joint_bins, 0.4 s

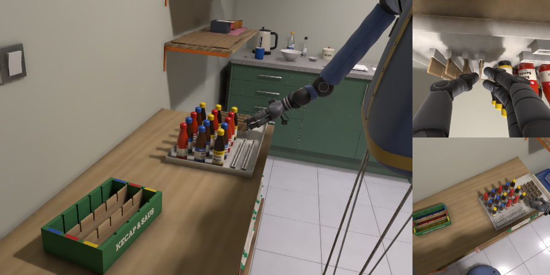R joints 70 93 -131 105 26 -8 -10, 561 -716 74, 81 5 -58, -6 100 0, 8, tips 0 -16 176, 15 14 178, -15 14 178. Torso joints 922. Base. Camera 288 879 663, 26 -88 -39, -95 -31 7

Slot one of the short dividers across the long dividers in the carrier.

125 118 127 120 134 126 133 0 128 132 128 128 124 128 128 124 128 128 128 128 128
